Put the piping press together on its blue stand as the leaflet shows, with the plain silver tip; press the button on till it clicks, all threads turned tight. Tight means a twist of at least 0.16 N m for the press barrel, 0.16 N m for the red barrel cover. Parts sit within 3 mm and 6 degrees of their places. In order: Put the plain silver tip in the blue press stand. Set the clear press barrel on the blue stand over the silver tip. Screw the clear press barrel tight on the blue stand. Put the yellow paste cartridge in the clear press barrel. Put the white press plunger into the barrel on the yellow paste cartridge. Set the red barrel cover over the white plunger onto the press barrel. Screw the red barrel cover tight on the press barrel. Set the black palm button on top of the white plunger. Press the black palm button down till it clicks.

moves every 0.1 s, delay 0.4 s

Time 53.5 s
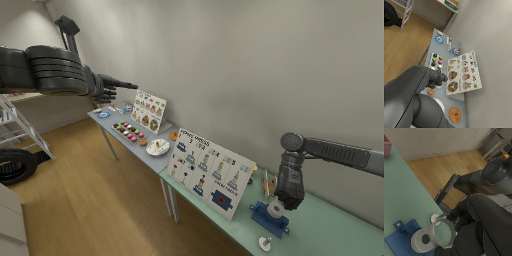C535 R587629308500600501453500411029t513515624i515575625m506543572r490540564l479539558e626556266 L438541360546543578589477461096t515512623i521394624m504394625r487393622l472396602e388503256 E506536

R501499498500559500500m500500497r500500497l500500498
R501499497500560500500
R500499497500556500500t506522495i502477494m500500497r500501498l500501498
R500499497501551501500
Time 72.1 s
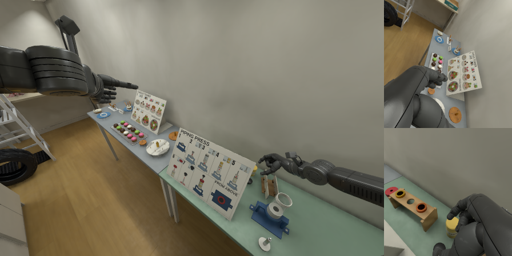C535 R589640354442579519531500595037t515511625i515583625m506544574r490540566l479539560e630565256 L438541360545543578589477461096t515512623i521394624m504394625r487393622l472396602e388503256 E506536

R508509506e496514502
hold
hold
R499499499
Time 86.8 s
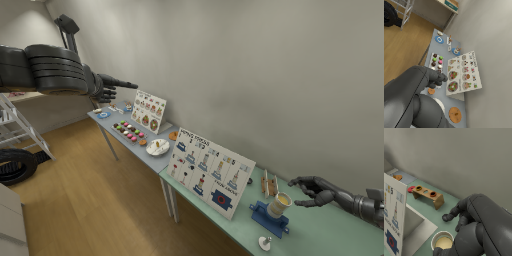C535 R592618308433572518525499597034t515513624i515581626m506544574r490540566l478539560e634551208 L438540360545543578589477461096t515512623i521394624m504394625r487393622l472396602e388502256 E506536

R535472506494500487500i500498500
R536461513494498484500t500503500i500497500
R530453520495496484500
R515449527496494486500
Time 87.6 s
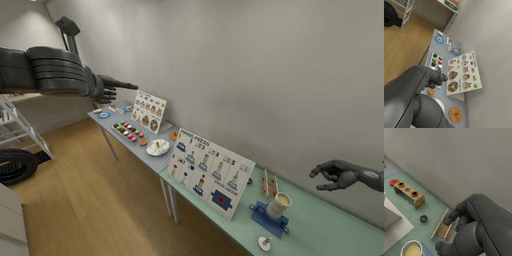C535 R609600315454588508522502598017t516524625i515569626m507544574r490540566l478539560e633542210 L438541360545543578589477461096t515512623i521394624m504394625r487393622l472396602e388503256 E506536

R470469526500490500500
R459467528500488502500
R449469527499485505500
R446471524499485507500
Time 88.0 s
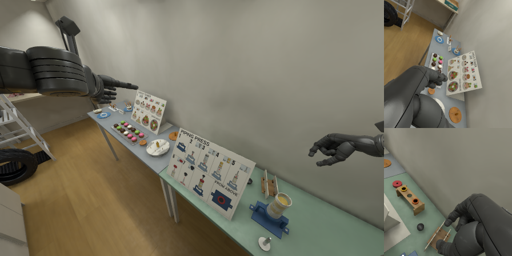C535 R604585325460591502511503599015t515525624i515567626m507544574r490540566l478539560e636567227 L438541360545543578589477461096t515512623i521394624m504394625r487393622l472396602e388502256 E506536

R446474519499485510500
R447476515499485514500
R452479510498486516500
R459482506498487517500
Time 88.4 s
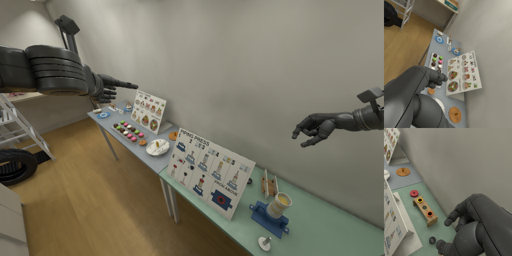C535 R587573334455589494494504600015t515525624i516568626m507544574r490540566l478539560e629578254 L438541360545543578589477461096t515512623i521394624m504394625r487393622l472396602e388502256 E506536

R473488492498493517500
R487495476498500517500
R504505458499508513500
R514514446500511509500
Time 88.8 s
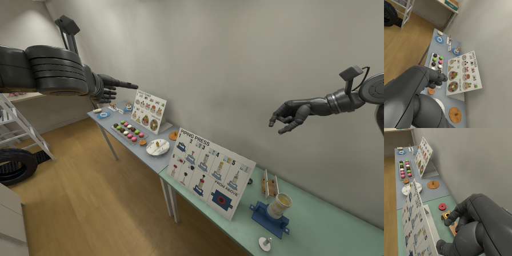C535 R568565339441579482474503597015t515525624i516568626m507544574r490540566l478539560e621579269 L438541360545543578589477461096t515512623i521394624m504394625r487393622l472396602e388502256 E506536

R512524443500506503500
R504532447500497499500
R495539456501488496500
R491545463501485495500
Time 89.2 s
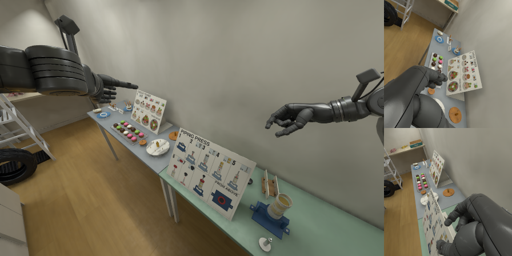C536 R566565326427567485480500598015t515525624i516568626m507544574r490540566l478539560e627586253 L438541360546543578589477461096t515512623i521394624m504394625r487393622l472396602e388502255 E506536

R493548469501489496500
R499550472
R505552475500503499500
R509556475500508500500
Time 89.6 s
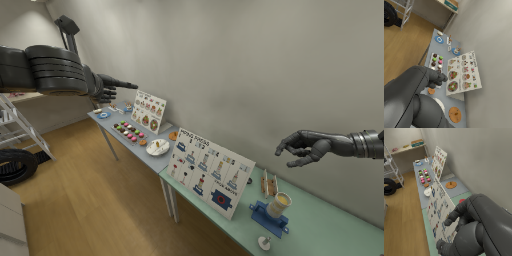C535 R566579308431570480471499596015t515525624i516568626m507544574r490540566l478539560e631589234 L438541360546543578589477461096t515512623i521394624m504394625r487393622l472396602e388502256 E506536

R513558476500513501500
R515559478499516501500
R517559479499518502500
R517559481499519502500
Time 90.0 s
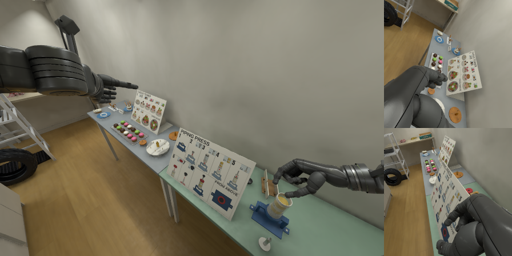C535 R567599298432571481472499596015t515525624i516568626m507544574r490540566l478539560e625601217 L438541360546543578589477461096t515512623i521394624m504394625r487393622l472396602e388502256 E506536

R518559481499521503500
R518559482499521503500
R518557482499521502500
R517554484499520502500
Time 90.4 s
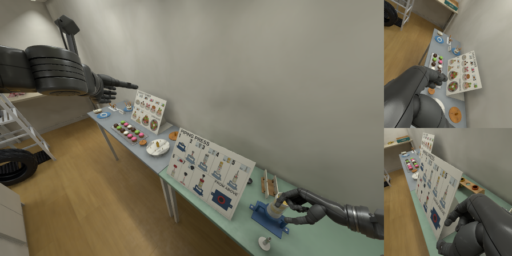C535 R573622291427568497494498600015t515525624i516568626m507544574r490540566l478539560e608614195 L438541360546543578589477461096t515512623i521394624m504394625r487393622l472396602e388502256 E506536

R514545487499517502500
R510532491500511501500
R506517495500506500500
R502506499
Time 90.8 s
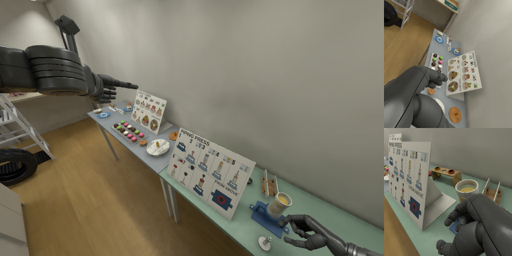C535 R580644284426566517522500598015t515525624i516568626m507544574r490540566l478539560e587619179 L438541360546543578589477461096t515512623i521394624m504394625r487393622l472396602e388502256 E506536

R500501501
hold
hold
R495504503
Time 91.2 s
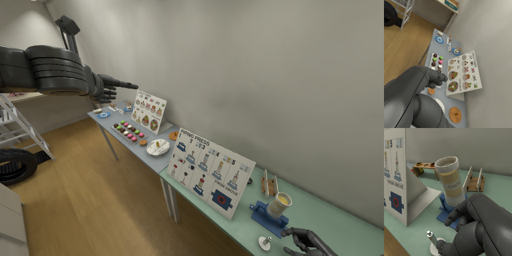C535 R583652282428565525532500595015t515525624i516568626m507544574r490540566l478539560e580620176 L438541360546543578589477461096t515512623i521394624m504394625r487393622l472396602e389502257 E506536

R489510505500500501500
R483515507
R481516508
R483515507
R486512506t500502500i499496499
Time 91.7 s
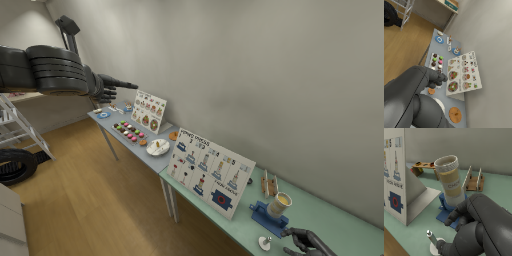C535 R582653282428565524532500595015t515525624i516568626m507544574r490540566l478539560e579621177 L438541360546543578589477461096t515512623i521394624m504394625r487393622l472396602e388502257 E506536

R492507504t500504501i500494500e491505503
R496503502t500504500
Rt500505500i500495500
Rt500505500i500494500
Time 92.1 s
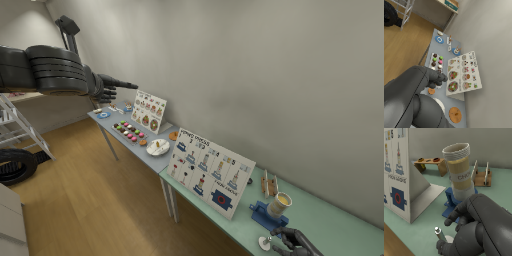C535 R575659285427564524532500595015t515525624i515568626m507544574r490540566l478539560e575624178 L438541360546543578589477461096t515512623i521394624m504394625r487393622l472396602e389502256 E506536

Ri501494500
R500500501t500505500i501494500
Rt500505500i500498500
Rt501505498i501494498
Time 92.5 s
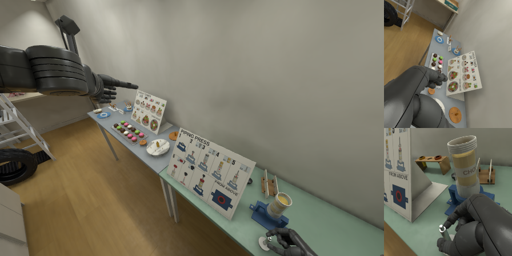C535 R573661285427564525532500595007t515530624i515561626m507544574r490540566l478539560e573624179 L438541360546543578589477461096t515512623i521394624m504394625r487393622l472396602e389502256 E506536

Rt501510496i502489495m500500497r500500497l501500498
Rt501514495i503484494
Rm500500497r500500497l501501497
Ri502486495m500500497r500500497
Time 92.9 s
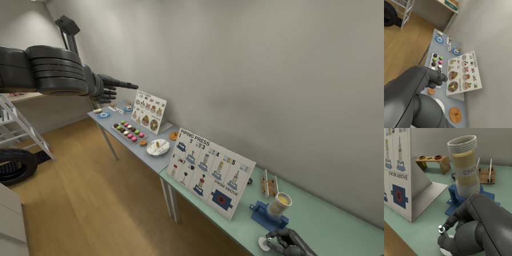C535 R573661285427564525532500595002t515533625i516557626m507544574r490540566l478539560e573624179 L438541360546543578589477461096t515512623i521394624m504394625r487393622l472396602e388502256 E506536

Rm500500497l501500498
R501500501t502514495m500500497r500500497l500500498
hold
Rm500500497r500501497l500500498
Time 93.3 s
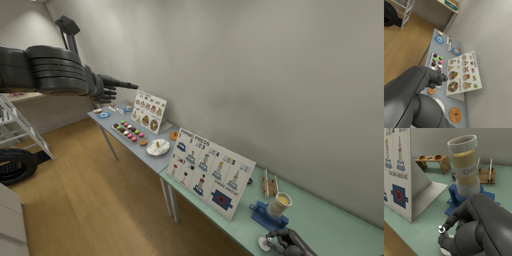C535 R573661285427564524532500595001t515534624i517556626m507544570r490540563l479540557e573624179 L438541360546543578589477461096t515512623i521394624m504394625r487393622l472396602e388502256 E506536

hold
Rm500500497r500501498l500501498
hold
R501497501
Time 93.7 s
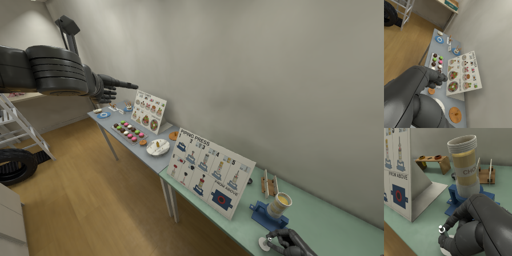C535 R574661285427564524532500595001t515534624i516556626m507544566r490540559l479540554e573625179 L438541360546543578589477461096t515512623i521394624m504394625r487393622l472396602e389502256 E506536

R501491501m500501498r500501499l500501498
R502479502
R504465504500499500500
R507454506r500501499
R510448508
R511446510500499500500
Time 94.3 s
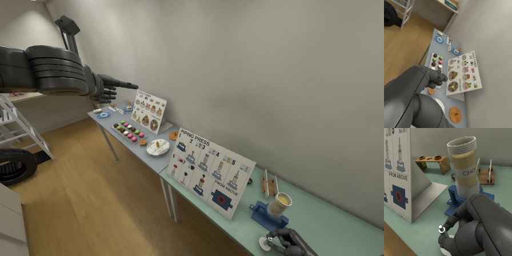C535 R574659285427564524532500595001t515534624i516556626m507545563r490541557l478541551e574624178 L438541360546543578589477461096t515512623i521394624m504394625r487393622l472396602e388502256 E506536

R512445511
R511446512500498501500
R512446513
R513450520501498501500
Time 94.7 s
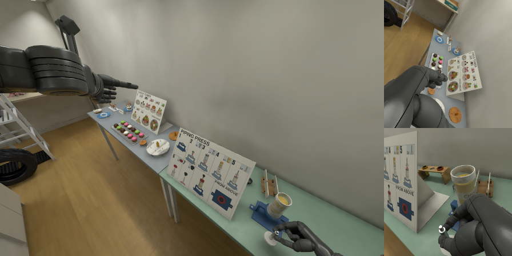C535 R577642287427565524532500595001t515534624i516556626m507545562r490542556l478542551e584621180 L438541360546543578589477461096t515512623i521394624m504394625r487393622l472396602e388502256 E506536

R515458529501498500500
R517470537500498500500
R519482541500497500500
R517494535
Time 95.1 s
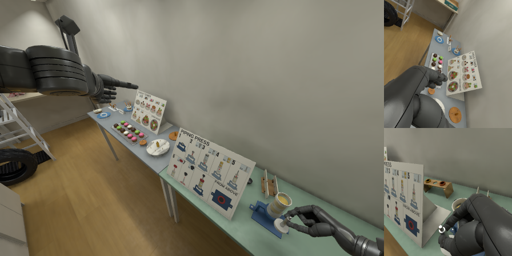C535 R581621292427564522530500596001t515534624i516556626m507545562r490542556l478542551e598618187 L438541360546543578589477461096t515512623i521394624m504394625r487393622l472396602e388502256 E506536

R511504523
R505508510500500500500
hold
R499502500
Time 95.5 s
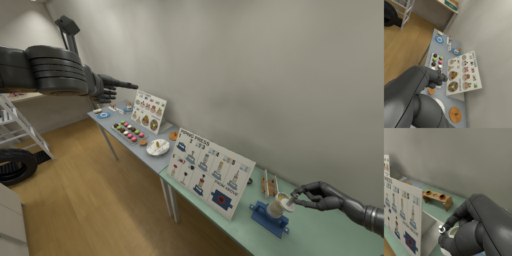C535 R587611305426564520526500597001t515534624i516556626m507545562r490542556l478542551e612614203 L438541360545543578589477461096t515512623i521394624m504394625r487393622l472396602e388502256 E506536

R499500500
hold
R500500501
R500502501
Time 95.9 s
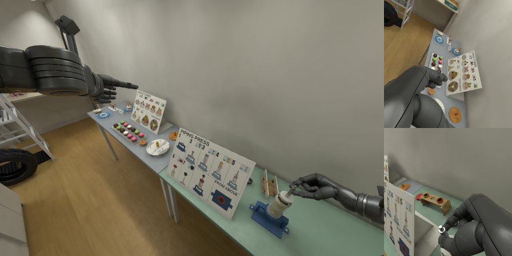C535 R589613309426564519525500597001t515534624i516556626m507545562r490542556l478542551e613614204 L438541360545543578589477461096t515512623i521394624m504394625r487393622l472396602e388502256 E506536

R499504501t503514496
R499505501
R499506501
R500506501
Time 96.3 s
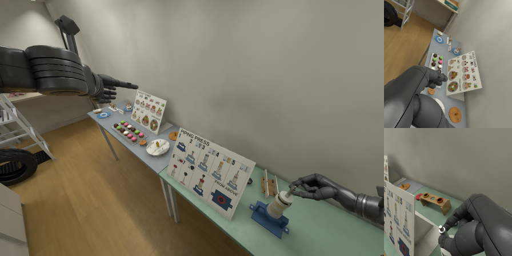C535 R589613309426564520526500597001t515534624i516556626m507545562r490542556l478542551e613614204 L438541360546543578589477461096t515512623i521394624m504394625r487393622l472396602e388502256 E506536

R500506501
R500505501
R499506500
R499506500
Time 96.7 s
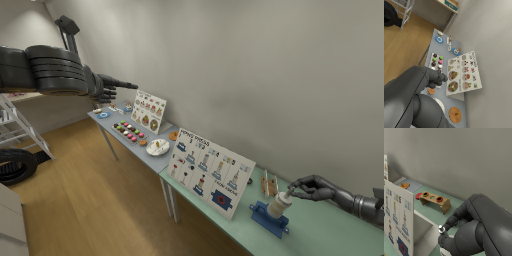C535 R589616309426564520526500597001t515534624i516556626m507545562r490542556l478542551e612615204 L438541360546543578589477461096t515512623i521394624m504394625r487393622l472396602e388502256 E506536

R499506500
R500505501
R500505501
R500504501
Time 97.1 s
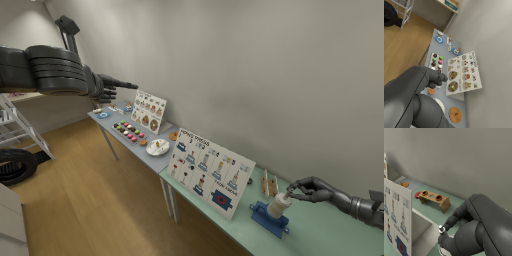C535 R589618309426564520526500597001t515534624i516556626m507545562r490542556l478542551e611616203 L438541360546543578589477461096t515512623i521394624m504394625r487393622l472396602e388502256 E506536

hold
R500499501
hold
hold
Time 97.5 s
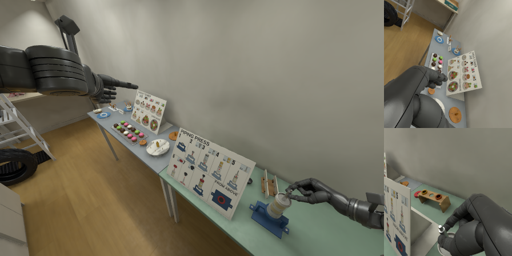C535 R589620309426564520526499597001t516534624i516555626m507545562r490542556l478542551e610616203 L438541360546543578589477461096t515512623i521394624m504394625r487393622l472396602e388502256 E506536

hold
hold
hold
Rt502511497i502489496
